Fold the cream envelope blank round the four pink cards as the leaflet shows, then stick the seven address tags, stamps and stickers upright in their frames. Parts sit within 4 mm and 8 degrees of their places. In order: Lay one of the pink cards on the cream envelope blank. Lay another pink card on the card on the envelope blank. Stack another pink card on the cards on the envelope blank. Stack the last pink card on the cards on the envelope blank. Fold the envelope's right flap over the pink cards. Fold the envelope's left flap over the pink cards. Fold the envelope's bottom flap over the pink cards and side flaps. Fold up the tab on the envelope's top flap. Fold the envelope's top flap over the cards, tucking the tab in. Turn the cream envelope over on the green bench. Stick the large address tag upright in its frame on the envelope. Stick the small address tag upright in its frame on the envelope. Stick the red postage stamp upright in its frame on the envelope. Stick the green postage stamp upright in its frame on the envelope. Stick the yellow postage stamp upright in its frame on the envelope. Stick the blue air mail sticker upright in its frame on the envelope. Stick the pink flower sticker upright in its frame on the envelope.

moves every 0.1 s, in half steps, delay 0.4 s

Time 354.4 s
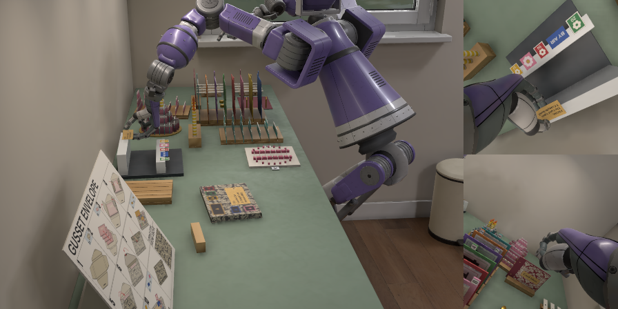C522 R499618830466594497406466493000t533578594i528610621m505540564r490538559e610578855 L416662696418557501445419479023t515472624i524434625m506435625r490459566e481573740

L494508501498500476500
L494508498503500477500m500499500
L497506498502500481500
L498504499501500488500e491502483
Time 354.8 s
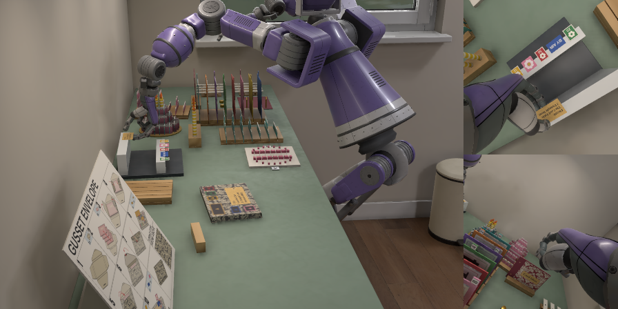C522 R499618830466594497406466493000t533578594i528610621m505540564r490538559e610578855 L415663696426567493434426491023t515472624i524434625m506435625r490459566e482579745

L500502500501500498500
L503500500500500513500
L508502496499500524500
L509500492498500529500
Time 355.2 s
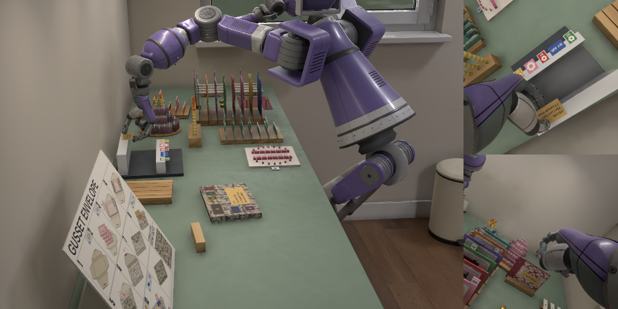C522 R499618830466594497406466493000t533578594i528610621m505540564r490538559e610578855 L415665696438578492422438491023t515472624i524434625m507434625r490459566e478584742

L509498489496500528500
L506498492496500518500
hold
hold
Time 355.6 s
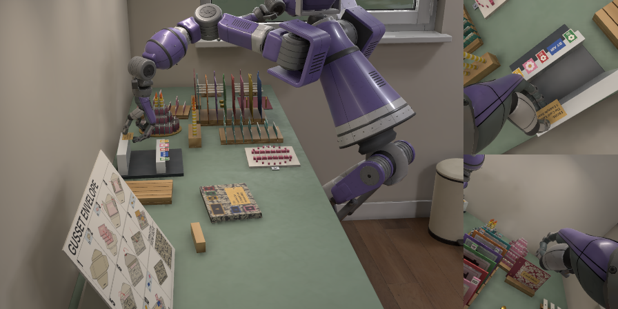C522 R499618830466594497406466493000t533578594i528610621m505540564r490538559e610578855 L415665696433574492427432491023t515472624i524434625m507434625r490459566e479582743

hold
hold
L498496499
L498492499
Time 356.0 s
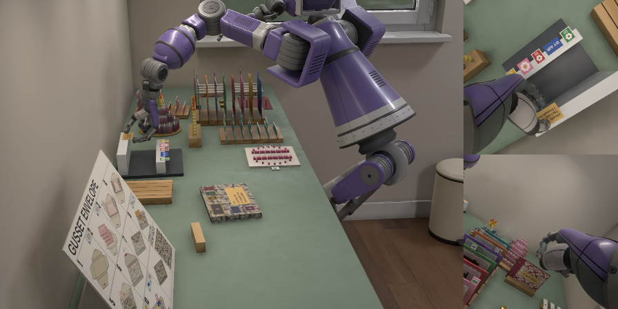C522 R499618830466594497406466493000t533578594i528610621m505540564r490538559e610578855 L416664695424564491437423492023t515472624i524434625m507434625r490459566e482579745

L500490500
L500490500
L500490500
L497490500
L497488500
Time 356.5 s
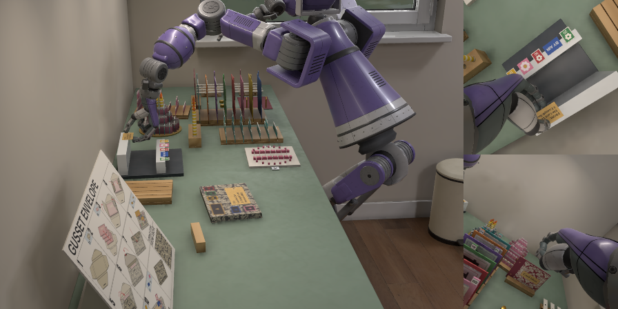C522 R499618830466594497406466493000t533578594i528610621m505540564r490538559e610578855 L416664694424564491436423492023t515472624i524434625m507434625r490459566e482578745

L497486500
L496486499500500500500m499504499
L503502500i499505499
Li498507498m499508497
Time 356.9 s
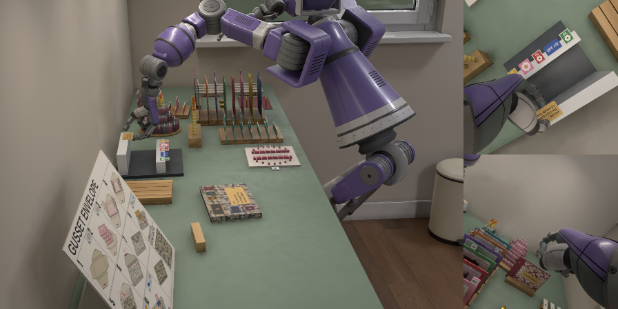C522 R499618830466594497406466493000t533578594i528610621m505540564r490538559e610578855 L416662694424564491436423492025t515472624i524433625m507433626r490459566e482578745

Li498507498m500508497
Li499505499
Li500504500
hold
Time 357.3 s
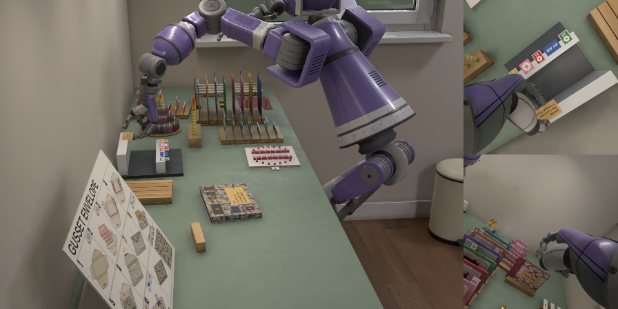C522 R499618830466594497406466493000t533578594i528610621m505540564r490538559e610578855 L416661694424564491436423492028t515473624i524430626m506430627r490459566e482577745

hold
L500500500i500501500m500501500
L503500500500498500500m500500501
L503506502499498507500i501500500m500499501
L503512505499498512500
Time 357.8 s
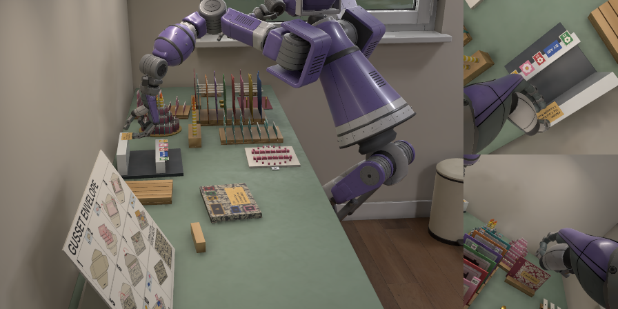C522 R499618830466594497406466493000t533578594i528610621m505540564r490538559e610578855 L416661694424564491436423492021t515472624i523436625m506437624r490459566e482577746

L501516508499500514500i500499500m500498501
L499516507498500516500i500498500m500498500
L495510506497500513500
L494504505499500512500m500499500
L495494503
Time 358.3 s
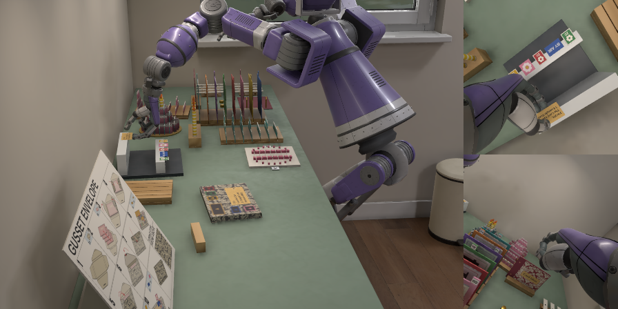C522 R499618830466594497406466493000t533578594i528610621m505540564r490538559e610578855 L417662695421560490441420492021t515472624i524436625m506436625r490459566e483577747

L499490502
L500492500
L501496498504500501500
L501498493530500503500e478468447
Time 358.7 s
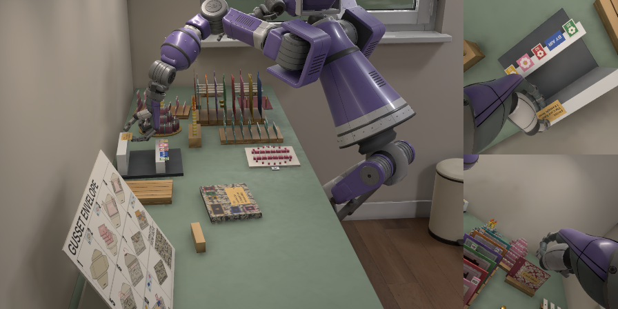C522 R499618830466594497406466493000t533578594i528610621m505540564r490538559e610578855 L415664696415552489449414493023t515472624i524435625m506434625r490459566e484578749

L501496486553500506500
L501496488543500506500
hold
hold
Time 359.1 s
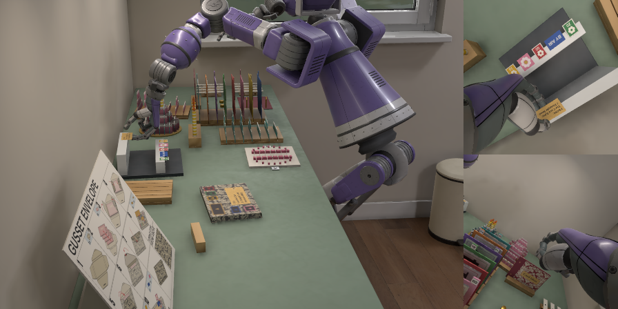C522 R499618830466594497406466493000t533578594i528610621m505540564r490538559e610578855 L415662696415552490449414492024t515472624i524434625m506434625r490459566e484577749

Li499501500
Lm500501500
hold
hold
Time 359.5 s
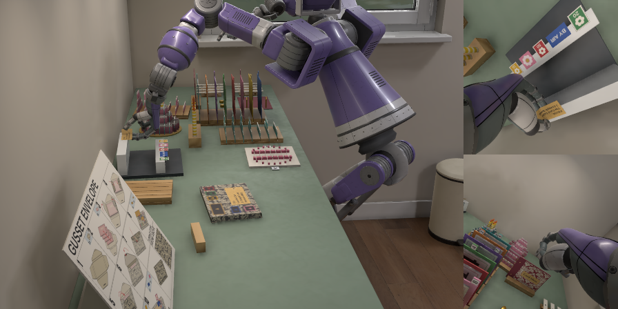C522 R499618830466594497406466493000t533578594i528610621m505540564r490538559e610578855 L415662695413549503452418470024t515472624i524434625m506434625r490459566e479571735

L498500503487502490500
L496500505475504480500
L494500508468504475500i501500500
L492502507473502473500m500499500
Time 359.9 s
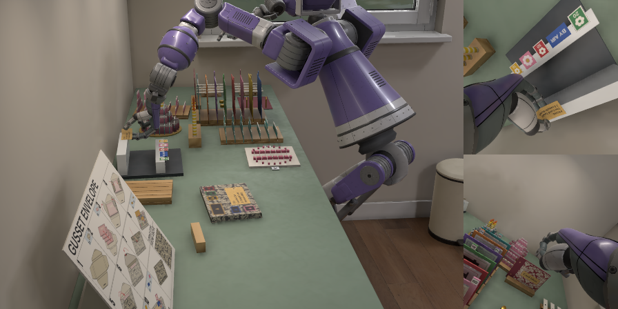C522 R499618830466594497406466493000t533578594i528610621m505540564r490538559e610578855 L415661695413550503452418470023t515472624i523434625m506435625r490459566e479571735

L494506505481502470500
L492510504489502466500
L493512502496500469500
L496512499501500476500
